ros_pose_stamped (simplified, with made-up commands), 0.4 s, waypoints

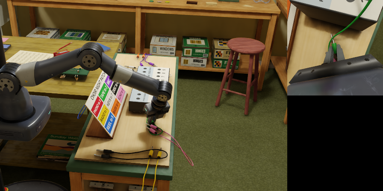R 656 137 29, -23 35 -91, 83 55 0, 13. Base. Camera 772 -1329 998, -9 86 -49, 99 12 2
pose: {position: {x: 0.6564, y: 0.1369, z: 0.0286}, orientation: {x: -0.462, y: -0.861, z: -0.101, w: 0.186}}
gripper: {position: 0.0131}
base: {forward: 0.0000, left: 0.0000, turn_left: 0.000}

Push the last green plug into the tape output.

pose: {position: {x: 0.6476, y: 0.1618, z: 0.1770}, orientation: {x: -0.452, y: -0.888, z: -0.056, w: 0.070}}
gripper: {position: 0.0000}
